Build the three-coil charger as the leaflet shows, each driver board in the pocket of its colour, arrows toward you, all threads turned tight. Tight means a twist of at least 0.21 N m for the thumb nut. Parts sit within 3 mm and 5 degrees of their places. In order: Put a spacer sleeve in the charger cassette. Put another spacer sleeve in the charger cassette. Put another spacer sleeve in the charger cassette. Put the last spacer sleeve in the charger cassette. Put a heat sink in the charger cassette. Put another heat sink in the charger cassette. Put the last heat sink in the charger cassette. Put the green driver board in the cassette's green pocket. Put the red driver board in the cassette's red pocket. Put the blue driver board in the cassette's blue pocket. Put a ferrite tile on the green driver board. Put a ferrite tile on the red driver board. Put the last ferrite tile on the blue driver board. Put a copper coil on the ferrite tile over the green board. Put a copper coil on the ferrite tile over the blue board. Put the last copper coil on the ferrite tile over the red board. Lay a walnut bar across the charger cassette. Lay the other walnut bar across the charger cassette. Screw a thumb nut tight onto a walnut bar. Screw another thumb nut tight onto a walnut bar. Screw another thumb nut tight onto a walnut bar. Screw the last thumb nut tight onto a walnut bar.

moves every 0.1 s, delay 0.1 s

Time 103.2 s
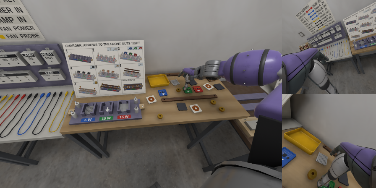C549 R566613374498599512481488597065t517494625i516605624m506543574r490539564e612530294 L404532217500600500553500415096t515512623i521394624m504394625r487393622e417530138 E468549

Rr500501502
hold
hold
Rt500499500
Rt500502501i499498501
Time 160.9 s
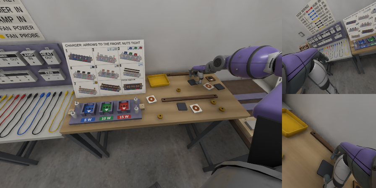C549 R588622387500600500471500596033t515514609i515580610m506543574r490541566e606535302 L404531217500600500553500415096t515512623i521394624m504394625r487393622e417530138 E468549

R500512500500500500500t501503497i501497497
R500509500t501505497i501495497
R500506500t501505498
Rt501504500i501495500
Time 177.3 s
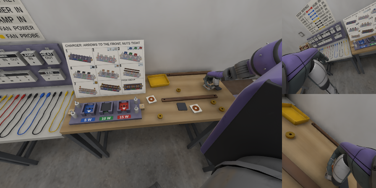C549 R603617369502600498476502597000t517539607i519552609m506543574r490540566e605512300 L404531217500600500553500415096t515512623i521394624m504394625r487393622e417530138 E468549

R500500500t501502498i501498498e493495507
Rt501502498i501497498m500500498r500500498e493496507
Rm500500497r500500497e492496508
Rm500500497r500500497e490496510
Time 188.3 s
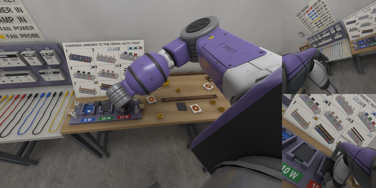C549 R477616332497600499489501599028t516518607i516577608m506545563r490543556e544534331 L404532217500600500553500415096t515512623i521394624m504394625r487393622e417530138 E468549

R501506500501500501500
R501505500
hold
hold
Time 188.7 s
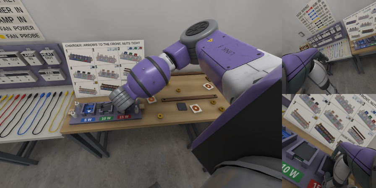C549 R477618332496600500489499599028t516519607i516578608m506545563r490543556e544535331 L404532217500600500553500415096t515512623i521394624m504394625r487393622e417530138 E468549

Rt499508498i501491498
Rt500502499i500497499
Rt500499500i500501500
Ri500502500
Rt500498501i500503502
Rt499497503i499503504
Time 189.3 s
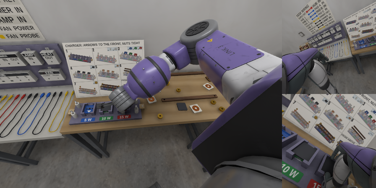C549 R477618332496600500489500599029t516518607i516579608m506545563r490543556e544535331 L404532217500600500553500415096t515512623i521394624m504394625r487393622e417530138 E468549

Ri499502502
R500498499t499497502i499500501m500499505r500498504
R502489499500499500500t500498500i500499499m500498507r500497506
R505481499500497500500m500498507r500498508
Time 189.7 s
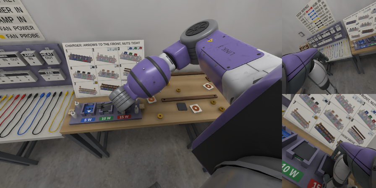C549 R478616332496600500489499599033t515514610i515581611m506543567r490541559e545533331 L404532217500600500553500415096t515512623i521394624m504394625r487393622e417530138 E468549

R516484495500491500500m500500506e521479500
R527492490500485500500m500501504r500500504e533479498
R532497489501482500500m500501503e539485495
R532500490501483500500e538485493
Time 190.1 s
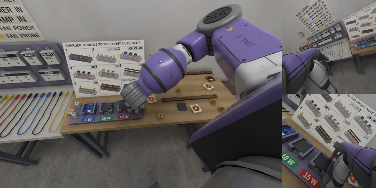C549 R487611329496600500470499595034t516513609i516580610m506543573r490540565e557526330 L404531217500600500553500415096t515512623i521394624m504394625r487393622e417530138 E468549

R534502492500483500500e545488489
R534502495500482500500
R535502497500482499500
R534501500500483499500
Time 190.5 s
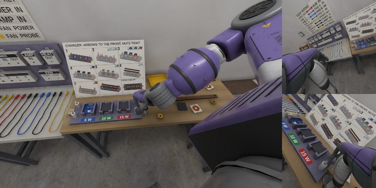C549 R503612326496600500445498584034t516513609i516580610m506543574r490540566e579523323 L404531217500600500553500415096t515512623i521394624m504394625r487393622e417530138 E468549

R535502502500483499500
R534502503500483499500e556514459
R529502504500485500500e548519460
R524501504500488500500
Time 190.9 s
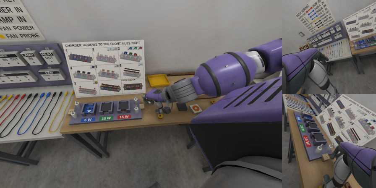C549 R517613327497600499426498568034t516513609i516580610m506543574r490540566e602528307 L404531217500600500553500415096t515512623i521394624m504394625r487393622e417530138 E468549

R521501504501489499500
R522502503501486500500
R530502505500483499500
R535502507500482499500
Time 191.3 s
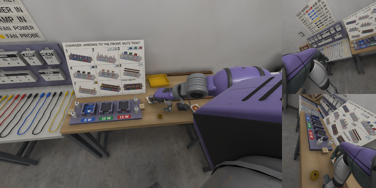C549 R528613329497600499414498551034t516513609i516580610m506543574r490540566e614543288 L404531217500600500553500415096t515512623i521394624m504394625r487393622e417530138 E468549

R535502509501482499500
R534502509501482499500
R533502507501481499500
R532503507501481499500
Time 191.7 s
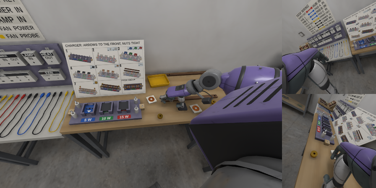C549 R543614333498600500403499526034t516513609i516580610m506543574r490540566e617544280 L404531217500600500553500415096t515512623i521394624m504394625r487393622e417530138 E468549

R532504507500482499500
R530507507500483499500
R527511506500484499500
R517508504501489499500
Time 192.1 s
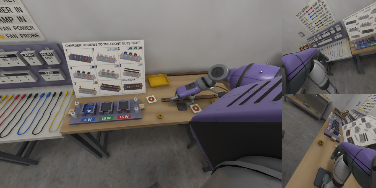C549 R556618336499600499400499501034t516513609i516580610m506543574r490540566e616546280 L404531217500600500553500415096t515512623i521394624m504394625r487393622e417530138 E468549

R506503502
R501501500500499500500
hold
hold
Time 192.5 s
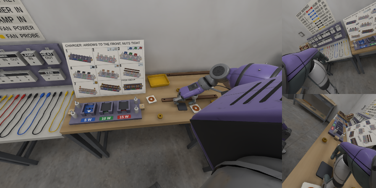C549 R558618336499600500400499497034t516513609i516580610m506543574r490540566e616546281 L404531217500600500553500415096t515512623i521394624m504394625r487393622e417530138 E468549

R500508501500500499500
R501515501500499498500e497494510
R500516501
R500513501t500503497i500497497
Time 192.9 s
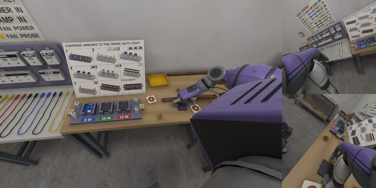C549 R558624337501600500400501496034t516513609i516580610m506543574r490540566e615545284 L404532217500600500553500415096t515512623i521394624m504394625r487393622e417530138 E468549

R500509500t501505497i501495497
R500505500t501505498
R500502500t500499500i501495500
Rt500502500i500498500
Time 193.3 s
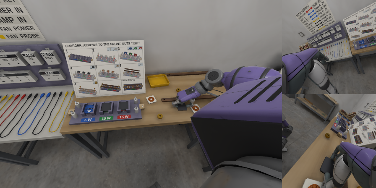C549 R558626337501600500400501496029t516516607i516575608m506543574r490540566e615545285 L404532217500600500553500415096t515512623i521394624m504394625r487393622e417530138 E468549

R500502499t500507499i501494499m500500498r500500498
Rt500512497i501491497m500500497r500500497
Rt501513497i502489497m500500497r500500497
Rm500500497r500500497
Rm500500497r500500497
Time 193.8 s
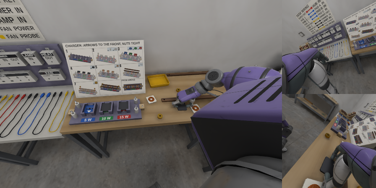C549 R558626337501600500400501496028t517517607i517576608m506544571r490540562e615545285 L404532217500600500553500415096t515512623i521394624m504394625r487393622e417530138 E468549

Ri501488496m500500497
R500502499m500500497r500501497
Re500508496
Rm500500497r500501497e500517491
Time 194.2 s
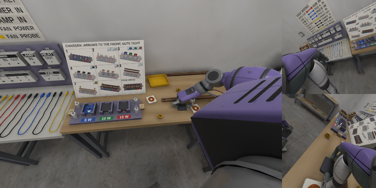C549 R558626337501600500400501496028t517517607i516576608m507544567r490541559e615546285 L404532217500600500553500415096t515512623i521394624m504394625r487393622e417530138 E468549

Re499522489
Re498524487
Rm500501498r500501499e496524489
hold
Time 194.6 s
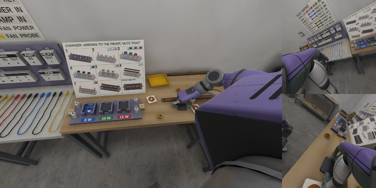C549 R558626337501600500400501496028t517517607i516576608m507544564r490542557e614555280 L404531217500600500553500415096t515512623i521394624m504394625r487393622e417530138 E468549

hold
R494492497500503500500
R485484493499506500500
R471483487499510499500
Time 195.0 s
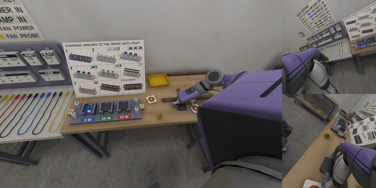C549 R556624336501600500400501499028t517517608i516576608m507545563r490543556e614555278 L404532217500600500553500415096t515512623i521394624m504394625r487393622e417530138 E468549

R458487481499514499500
R453491479499516499500
R453494479499517499500
R452495478498517498500e494496520
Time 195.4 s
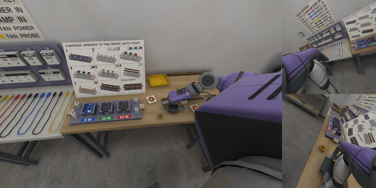C549 R538619328503600498402504520028t517517608i516576608m507545563r490543556e615552280 L404532217500600500553500415096t515512623i521394624m504394625r487393622e417530138 E468549

R452495478498517498500e487505525
R454495480499516499500e482523519
R456495481500516499500e474547508
R455495481500516499500e461563503
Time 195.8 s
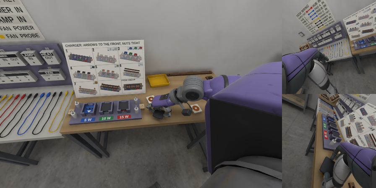C549 R518617318506600495410507543028t517518608i516576608m507545563r490543556e606563288 L404532217500600500553500415096t515512623i521394624m504394625r487393622e417530138 E468549

R452495482499516498500t499512496
R451494484499516498500
R449494485500517498500
R450494488500517497500
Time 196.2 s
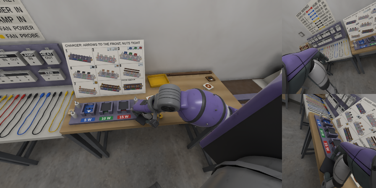C549 R497614310507599492424510564028t517518608i516577608m507545563r490543556e579589290 L404531217500600500553500415096t515512623i521394624m504394625r487393622e417530138 E468549

R449494490500516497500
R449495495500516497500
R448495499500516497500
R448494505500516497500
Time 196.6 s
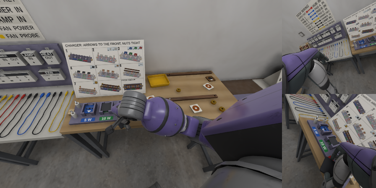C549 R475612307509599490443513581028t516518608i516577608m507545563r490543556e546598291 L404531217500600500553500415096t515512623i521394624m504394625r487393622e417530138 E468549

R450495511500516497500e441487511
R453496519501516498500e452475523
R455496527501516498500e456468528
R458497530500515497500e459464525
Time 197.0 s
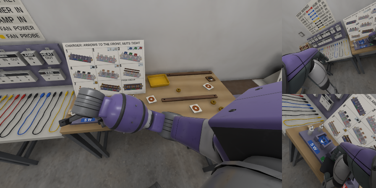C549 R453610313511599488465515593028t516518608i516577608m507545563r490543556e522589299 L404532217500600500553500415096t515512623i521394624m504394625r487393622e417530138 E468549

R458498531500516497500e458460520
R465503527501514498500e464468509
R472509522501510499500e471479499
R484509513500505500500
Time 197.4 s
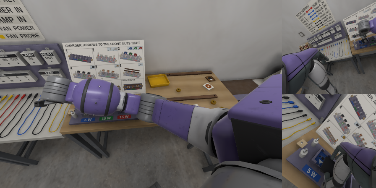C549 R436610325514598486488515598028t516518608i516577608m507545563r490543556e505574303 L404532217500600500553500415096t515512623i521394624m504394625r487393622e417530138 E468549

hold
R500501501500500501500
hold
hold
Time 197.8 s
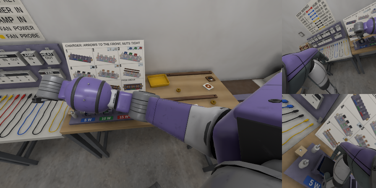C549 R433612327513598486491515598028t516518608i516577608m507545563r490543556e504574303 L404532217500600500553500415096t515512623i521394624m504394625r487393622e417530138 E468549

R500501500500500501500
R500502501500500502500
R500503501
R500504501
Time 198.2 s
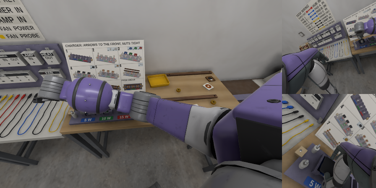C549 R433613328511598486490515598028t516518608i516577608m507545563r490543556e505575303 L404532217500600500553500415096t515512623i521394624m504394625r487393622e417530138 E468549

R500504500
R500504500
hold
R499501501
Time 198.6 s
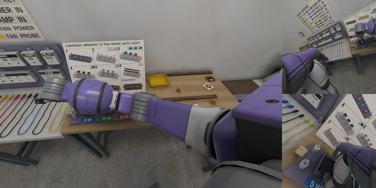C549 R433614328511598486490515598028t516518608i516577608m507545563r490543556e505575302 L404532217500600500553500415096t515512623i521394624m504394625r487393622e417530138 E468549

R498500502
R497500503e498495504
R499501501503500503500e505497507
R500501501506500507500
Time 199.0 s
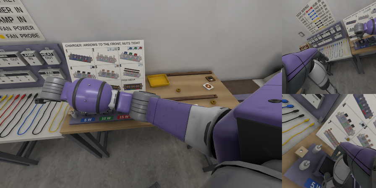C549 R433615328510599488490513599028t516518608i516577608m507545563r490543556e505574304 L404532217500600500553500415096t515512623i521394624m504394625r487393622e417530139 E468549

R501503500507500509500
R501504500507500509500
R501505500505500506500
R501506500502500503500
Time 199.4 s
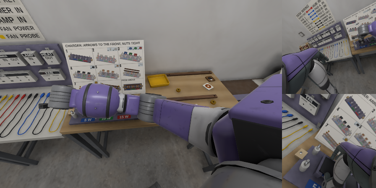C549 R432616328498600497489503599028t516518608i516576608m507545563r490543556e511579304 L404532217500600500553500415096t515512623i521394624m504394625r487393622e417530138 E468549

R501507500501500502500
R501505500
R501504500
hold
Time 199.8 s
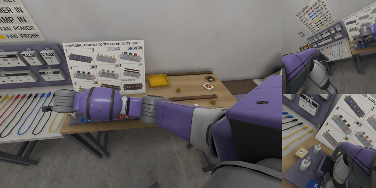C549 R433618328496600498489501599028t516518607i516577608m507545563r490543556e513580304 L404532217500600500553500415096t515512623i521394624m504394625r487393622e417530138 E468549

hold
Rt499507498i501493498
R501501500t500501500i500499500
Rt500499500i500501500
R500501500t500498500i500502500
Rt500498501i500503501
Rt499497503i499503503
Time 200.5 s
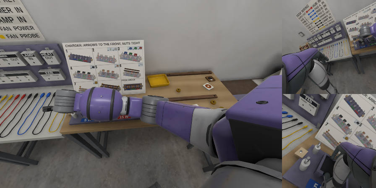C549 R433618328497600498489501599031t516516608i516579608m507545563r490543556e513580303 L404532217500600500553500415096t515512623i521394624m504394625r487393622e417530138 E468549

Rm500499503r500499502
R500498500t499498501m500500506r500499505
R501489500m500500506r500497506
R504478499m500500506r500498506e501493508
R517473496m500499505r500499505e512495512
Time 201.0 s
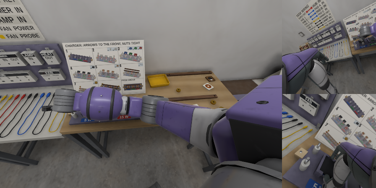C549 R433615328496600498489502599034t515513610i515581611m507544569r490540561e513579305 L404532217500600500553500415096t515512623i521394624m504394625r487393622e417530138 E468549

R532474494500499500500m500499504
R544485492500499499500
R550495491500499499500
R552502492500498499500r500500501
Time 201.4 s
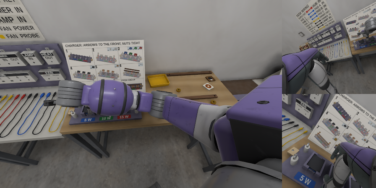C549 R448606325496600499488501599034t515513610i515581611m507543574r490540565e527581309 L404532217500600500553500415096t515512623i521394624m504394625r487393622e417530138 E468549

R553505494
R553506497500499499500e552502503
R553506499500499499500
R552506501500499499500
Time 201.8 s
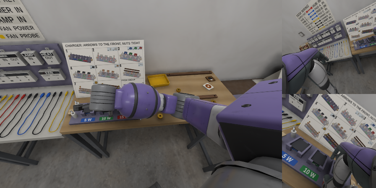C549 R471608323497600499485500599034t515513610i515581611m507543574r490540566e551583310 L404532217500600500553500415096t515512623i521394624m504394625r487393622e417530138 E468549

R552506502500498499500
R553505503
R552505503499499499500e559475493
R552506504500499499500e560466492
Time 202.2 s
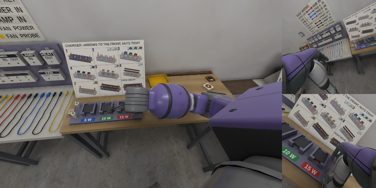C549 R495610324498600499483500599034t515513610i515581611m507543574r490540566e577576307 L404531217500600500553500415096t515512623i521394624m504394625r487393622e417530138 E468549

R551506505500499499500
R551505505500499499500
R551505505500499500500
R552505506500498500500
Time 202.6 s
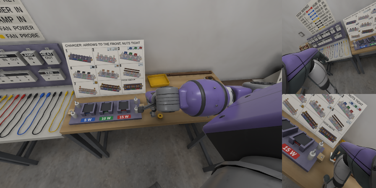C549 R517612326499600500481500598034t515513610i515581611m507543574r490540566e601554302 L404531217500600500553500415096t515512623i521394624m504394625r487393622e417530138 E468549

R553505506
R551505506500499499500
R551505507500499499500
R551505507500499500500
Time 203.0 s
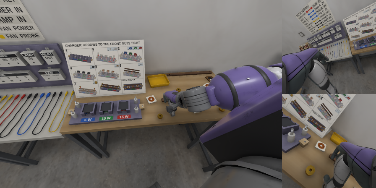C549 R540615329499600500479500598034t515513610i515581611m507543574r490540566e609521298 L404531217500600500553500415096t515512623i521394624m504394625r487393622e417530138 E468549

R552505507500498500500e499459487
R552505507
R551505507500499499500
R544504505500499499500
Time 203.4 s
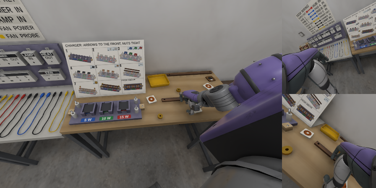C549 R563617332499600500477500597034t515513610i515581611m507543574r490540566e609507292 L404531217500600500553500415096t515512623i521394624m504394625r487393622e417530138 E468549

R535503504
R521502503
R507501501
hold
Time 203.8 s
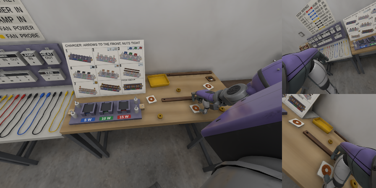C549 R576618334500600500476500597034t515513610i515581611m507543574r490540566e610505288 L404531217500600500553500415096t515512623i521394624m504394625r487393622e417530138 E468549

hold
R499508500500499500500
R499515500500498500500
R500515501
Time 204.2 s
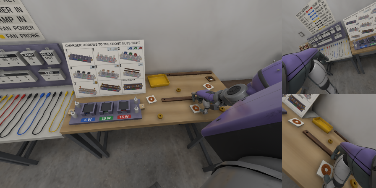C549 R576621334500600500475500597034t515513610i515581611m507543574r490540566e611508289 L404531217500600500553500415096t515512623i521394624m504394625r487393622e417530138 E468549

R500512501t501503497i501497497
R500508500t501505497i501495497
R500505500
R500503500t501504499i501496499
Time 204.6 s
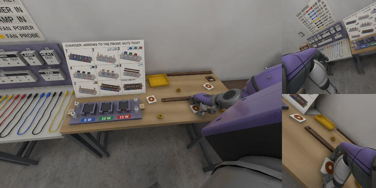C549 R576625334500600500474500597028t516517607i516577608m507543574r490540566e611512290 L404531217500600500553500415096t515512623i521394624m504394625r487393622e417530138 E468549

Rt500502499i500498499
Rt500504499i500496499m500500499r500501498
Rm500500498r500500497
Ri501495499m500500497r500500497
Rt500505499i501494499m500500497r500500497
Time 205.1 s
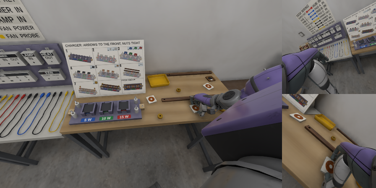C549 R576626334500600500474500597028t516517607i516577607m507543572r490540564e611512290 L404531217500600500553500415096t515512623i521394624m504394625r487393622e417530138 E468549

hold
Rt500506499i501493498m500500497r500501498
R499499500
R496489500t500507499i501491498m500500498r500501498
R490477500t500508498m500501498r500501498
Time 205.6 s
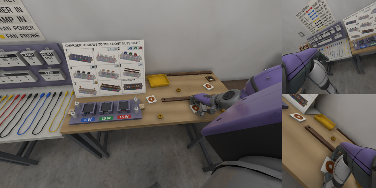C549 R575625334500600500474500597028t516517607i516577607m507543568r490541561e611510290 L404531217500600500553500415096t515512623i521394624m504394625r487393622e417530138 E468549

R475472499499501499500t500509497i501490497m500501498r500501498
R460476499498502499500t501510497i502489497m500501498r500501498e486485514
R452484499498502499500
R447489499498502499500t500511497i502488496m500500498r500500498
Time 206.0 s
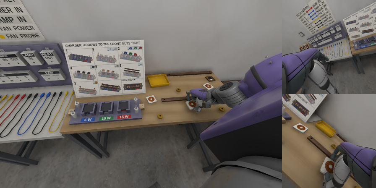C549 R562614334501600498476502597028t517518607i516577608m507544566r490543558e606505295 L404531217500600500553500415096t515512623i521394624m504394625r487393622e417530139 E468549

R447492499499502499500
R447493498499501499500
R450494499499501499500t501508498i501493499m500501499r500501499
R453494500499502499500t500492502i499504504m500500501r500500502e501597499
